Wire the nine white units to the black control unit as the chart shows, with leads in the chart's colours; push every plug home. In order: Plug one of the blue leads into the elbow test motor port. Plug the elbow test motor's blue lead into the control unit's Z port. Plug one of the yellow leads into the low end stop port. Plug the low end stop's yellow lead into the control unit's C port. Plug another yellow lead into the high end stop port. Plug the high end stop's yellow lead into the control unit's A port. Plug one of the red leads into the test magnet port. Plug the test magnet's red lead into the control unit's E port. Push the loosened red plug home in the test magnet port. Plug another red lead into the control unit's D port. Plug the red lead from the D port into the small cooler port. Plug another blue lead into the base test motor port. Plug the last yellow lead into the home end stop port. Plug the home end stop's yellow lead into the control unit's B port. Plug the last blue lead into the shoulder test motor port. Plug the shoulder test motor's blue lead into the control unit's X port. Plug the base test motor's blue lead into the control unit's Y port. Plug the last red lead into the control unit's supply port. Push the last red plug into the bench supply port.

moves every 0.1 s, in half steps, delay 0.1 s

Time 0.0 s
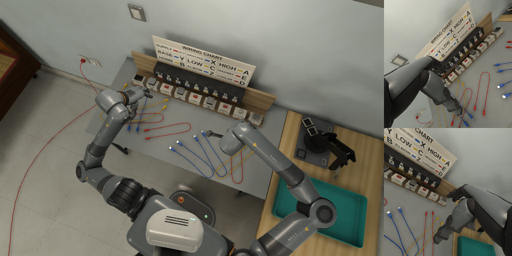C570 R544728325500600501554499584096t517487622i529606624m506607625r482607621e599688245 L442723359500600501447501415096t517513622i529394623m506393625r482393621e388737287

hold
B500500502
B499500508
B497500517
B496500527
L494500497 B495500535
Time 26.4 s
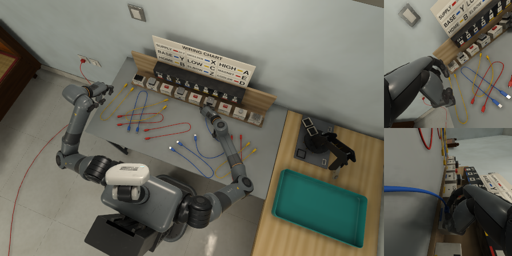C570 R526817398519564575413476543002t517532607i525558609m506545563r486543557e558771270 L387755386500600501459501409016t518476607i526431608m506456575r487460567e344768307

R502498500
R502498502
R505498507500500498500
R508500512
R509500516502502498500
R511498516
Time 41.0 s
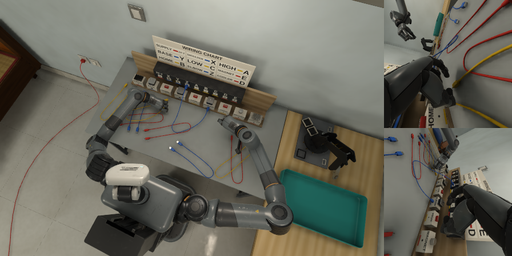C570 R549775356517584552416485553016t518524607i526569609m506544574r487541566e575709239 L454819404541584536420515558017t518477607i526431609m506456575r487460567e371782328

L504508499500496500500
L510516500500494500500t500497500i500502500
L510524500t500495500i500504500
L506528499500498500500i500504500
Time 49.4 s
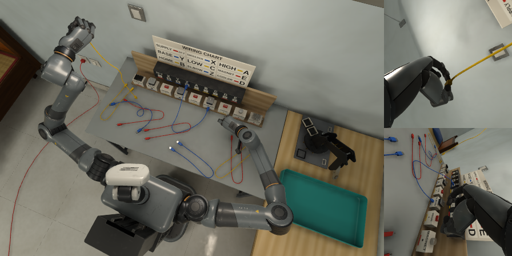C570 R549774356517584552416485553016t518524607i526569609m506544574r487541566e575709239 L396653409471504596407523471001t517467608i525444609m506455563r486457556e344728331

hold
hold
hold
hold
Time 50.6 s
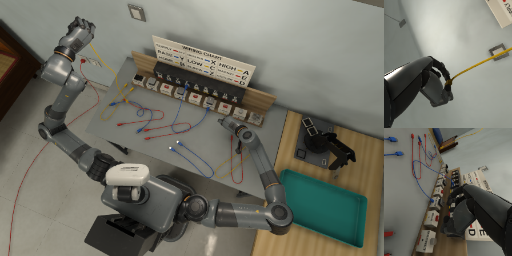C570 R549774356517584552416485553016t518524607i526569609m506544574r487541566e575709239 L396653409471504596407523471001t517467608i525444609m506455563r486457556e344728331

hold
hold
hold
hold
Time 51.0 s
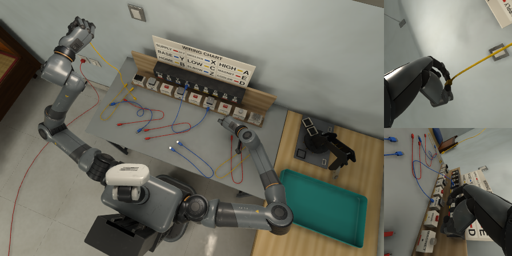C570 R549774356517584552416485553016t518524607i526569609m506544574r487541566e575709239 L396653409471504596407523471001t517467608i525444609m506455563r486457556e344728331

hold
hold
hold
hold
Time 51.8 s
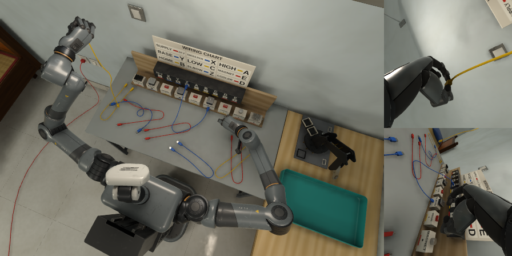C570 R549774356517584552416485553016t518524607i526569609m506544574r487541566e575709239 L396653409471504596407523471001t517467608i525444609m506455563r486457556e344728331

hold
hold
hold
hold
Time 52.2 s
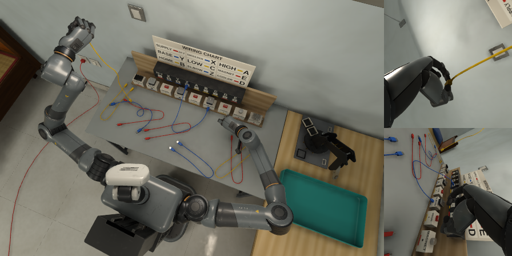C570 R549774356517584552416485553016t518524607i526569609m506544574r487541566e575709239 L396653409471504596407523471001t517467608i525444609m506455563r486457556e344728331

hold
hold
Li499509494
hold
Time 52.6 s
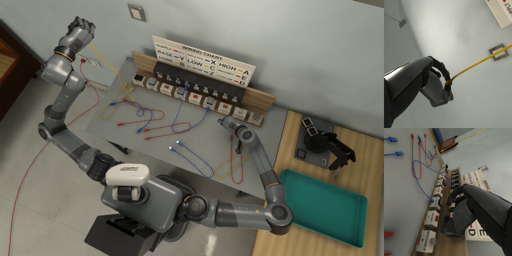C570 R549774356517584552416485553016t518524607i526569609m506544574r487541566e575709239 L396653409471504596407523471001t517467608i525444609m506455563r486457556e344728331

hold
hold
hold
hold
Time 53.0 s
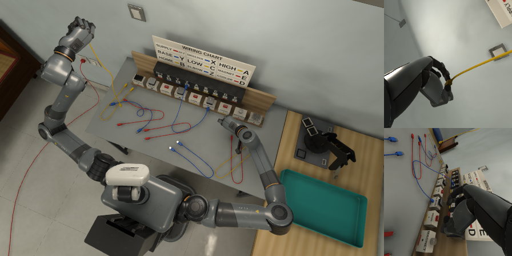C570 R549774356517584552416485553016t518524607i526569609m506544574r487541566e575709239 L396653409471504596407523471001t517467608i525444609m506455563r486457556e344728331

hold
hold
hold
hold
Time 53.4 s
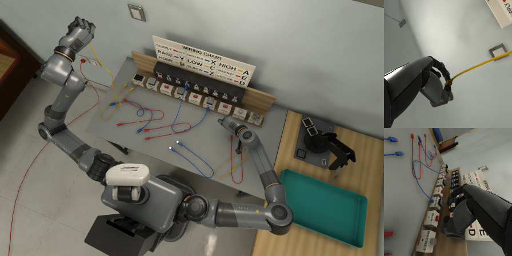C570 R549774356517584552416485553016t518524607i526569609m506544574r487541566e575709239 L396653409471504596407523471001t517467608i525444609m506455563r486457556e344728331

hold
hold
hold
hold
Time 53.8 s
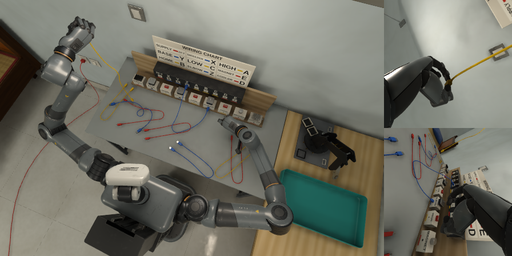C570 R549774356517584552416485553016t518524607i526569609m506544574r487541566e575709239 L396653409471504596407523471001t517467608i525444609m506455563r486457556e344728331

hold
hold
R510500490 L520500491500508500500
R524502478 L546500480500516500500
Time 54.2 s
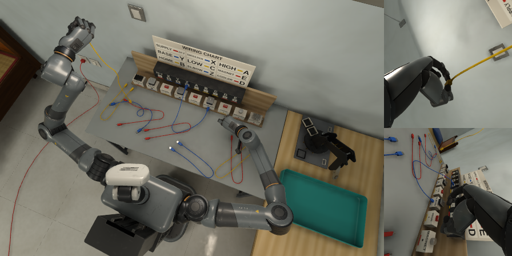C570 R550774355517584552416485553016t518524607i526569609m506544574r487541566e575709238 L398654409473504596407523473001t517467608i525444609m506455564r486457556e344728331

R546504455 L584502460500530500500
R566504436 L619502446500544500500
R580504427 L639502437500552500500t502491496i499510493
R585506421 L645504436500556500500t503489495i499511492
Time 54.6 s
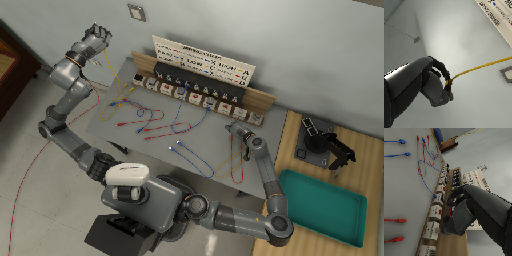C570 R560775345517584552416485553016t518524607i526569609m506544574r487541566e573709230 L418654401496503600403523495001t517467608i525444609m506455564r486457556e345726332

R585506421 L645506438500556500500t503487494i499513491
R582506423500500500500 L643506440500556500500t503486494i499514490e513454508
R577506430 L636504443498554500500t503484493i499516489e516450511
R570506437 L631504446498552498500t504482491i499517487e535462532
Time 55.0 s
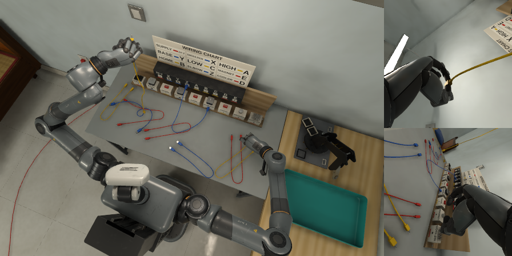C570 R581776327517584552416485553016t518524607i526569609m506544574r487541566e568706215 L454655386539504592410522537001t517467608i525445609m506455564r486457556e348715334

R553504452 L633504446500552498500e565494570
R536504468 L644504444500556498500e599512596
R521504485 L650506443500558500500
L652506441502558500500
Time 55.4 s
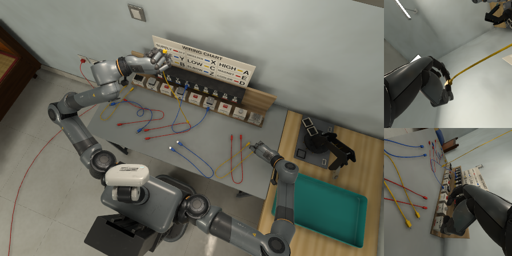C570 R589777319517584552416485553016t518524607i526569609m506544574r487541566e566706213 L484656374571504570431523568000t517467608i525444609m506455564r486457556e366715352

L653504439502556500500
L653504439500556498500
L653504439500556498500
L652504441500556500500
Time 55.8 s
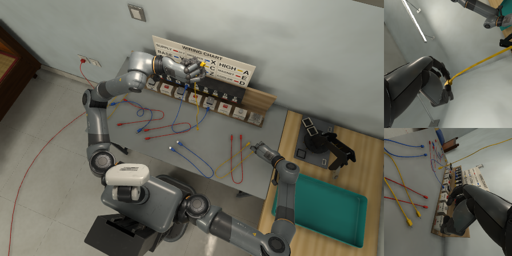C570 R589777319517584552416485553016t518524607i526569609m506544574r487541566e566706213 L518657361593503536464523590000t517467608i525444609m506455564r486457556e401719364

L650508443500556500500e682504483
R500500498 L648514445500554498500e672492459
L627538449500546498500e643496450
L601568457500538500500e606508451
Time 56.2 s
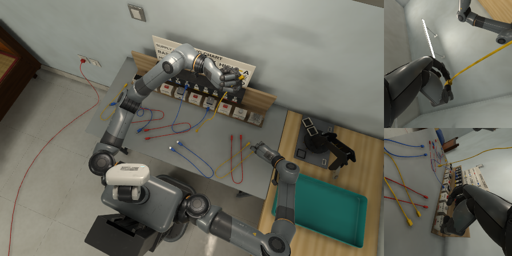C570 R590777319517584552416485553016t518524607i526569609m506544574r487541566e566706213 L549661348600503498501522597000t517466608i525444609m506455564r486457556e437719357

L559588474500526500500e554532471
L516594491t503485493i499516489
L475580504498502500500t502489496i499512492m500500499r500499499
L444554506t502493497i499509494
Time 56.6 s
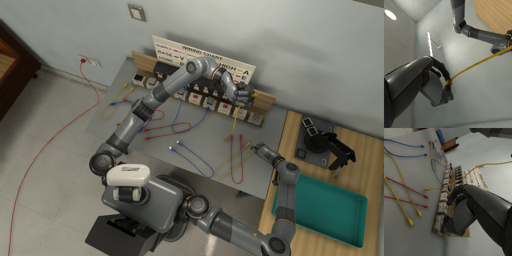C570 R590777319517584552416485553016t518524607i526569609m506544574r487541566e566706213 L555680345599503487512523597000t517467608i525444609m506455563r486457556e441730355

L419532510t502492497
L399518509t503490496i499511493e420546527
L388510511t503488495i499513491r500500501e411540523
L384508514t503486494i499514490m500500501e414538515
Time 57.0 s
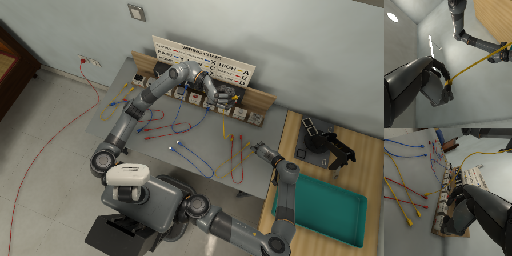C570 R589777319517584552416485553016t518524607i526569609m506544574r487541566e566706213 L538685346599503487512523597000t517467608i525444609m506455563r486457556e429739359

L386514515t503484493i499516489e417540508
L388520513t504483491i499517487e419542500
L396540512e419552490
L403566511e417564477
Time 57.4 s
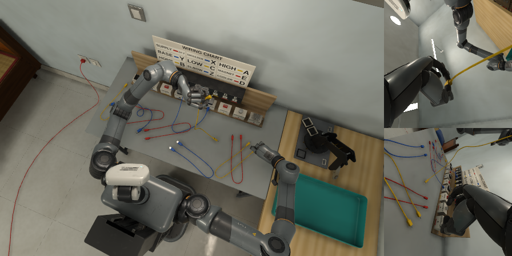C570 R589777319517584552416485553016t518524607i526569609m506544574r487541566e566706213 L511690349599503487512523597000t517467608i525444609m506455564r486457557e406751360

L407588510e417574465
L409600510e419576453
L415608512502500502500e421570443
L422614517501494506500e418560435
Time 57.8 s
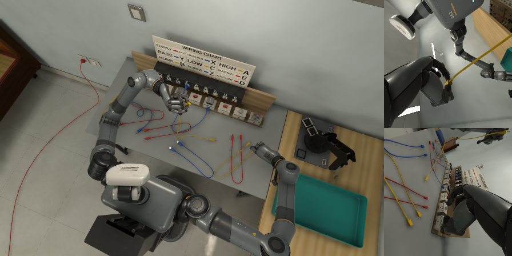C570 R589777319517584552416485553016t518524607i526569609m506544574r487541566e566706213 L492712352599504488511523597000t517467608i525444609m506455564r486457557e388767350

L443620525500482514500e416544437
L470624531500468524500e415522442
L495620538498458532500e423500454
L511614541496452536500e431484466
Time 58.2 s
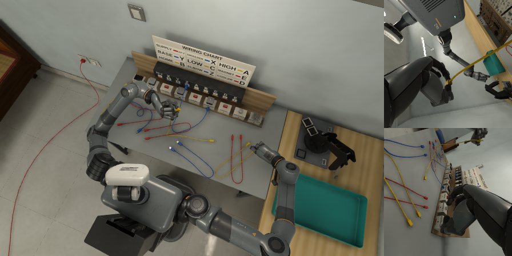C570 R589777319517584552416485553016t518524607i526569609m506544574r487541566e566706213 L484738359598519509486523596000t517467608i525444609m506455564r486457557e370773337

L517614544491448537500e439472477
L519612544488448536500e451462491
L520614546486448534500
L522612547482446533500
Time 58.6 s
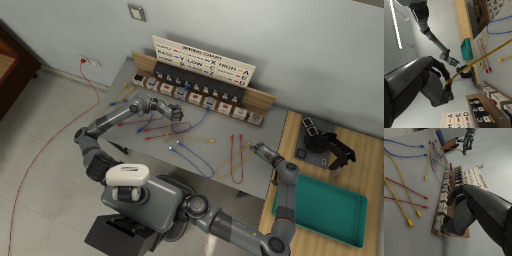C570 R589777319517584552416485553016t518524607i526569609m506544574r487541566e566706213 L488764369580545540446522581000t517467608i525445609m506455564r486457557e360767335

L522610547478446531500e510500510
L522610547477448526500e541550495
L524610547475448524500e564580481
L524612549474446524500e578586473
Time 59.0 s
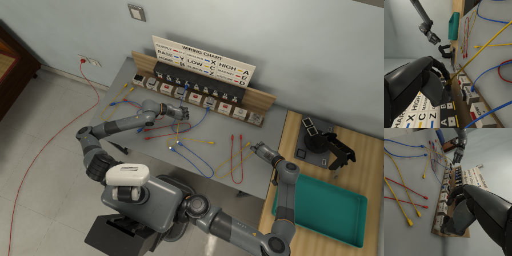C570 R589777319517584552416485553016t518524607i526569609m506544574r487541566e566706213 L492789380549567555416520551000t517467608i525444609m506455564r486457557e367774335

L527610555472448520500
L528606562473452516500
L528586562480464511500
L525564557489480506500
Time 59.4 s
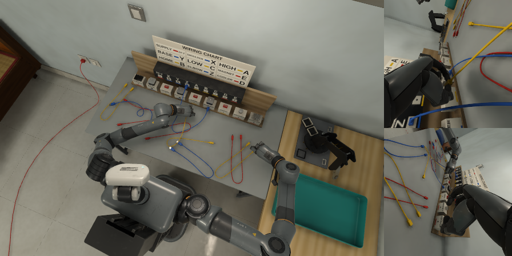C570 R589777319517584552416485553016t518524607i526569609m506544574r487541566e566706213 L496811393523582552403516518000t517467608i525444609m506455564r486457557e385785332

L518538546496490501500
L511520530
L507506516
Lt502487495i499513491m500500499
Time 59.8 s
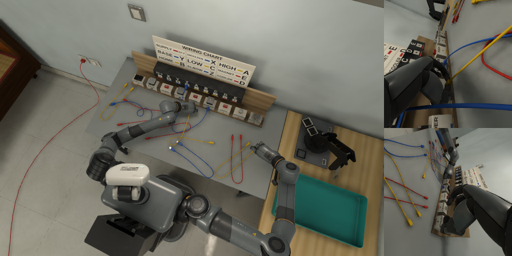C570 R589777319517584552416485553016t518524607i526569609m506544574r487541566e566706213 L499817399520584551402515513000t517467608i525444609m506455564r486457557e390785334

Lt501492497i499509494r500500499
L500500500
hold
hold
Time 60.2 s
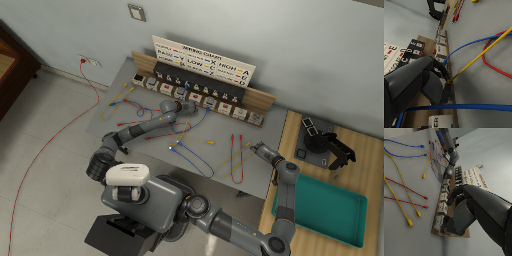C570 R589777319517584552416485553016t518524607i526569609m506544574r487541566e566706213 L499817400520583551402515513001t517467608i525444609m506455563r486457556e390785334

L503502505500502500500
L507504509502506500500
L508506512502508502500
L508510514502508502500
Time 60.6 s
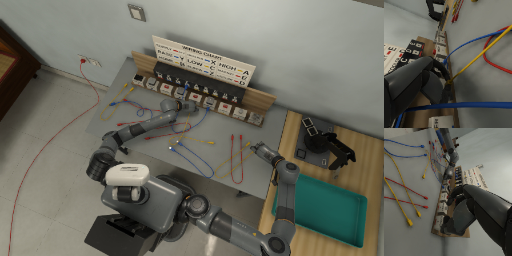C570 R589777319517584552416485553016t518524607i526569609m506544574r487541566e566706213 L500818401521583551402515517001t517467608i525444609m506455563r486457556e391784336

L508506514500506500500
L504504511
L504500511
L504500511
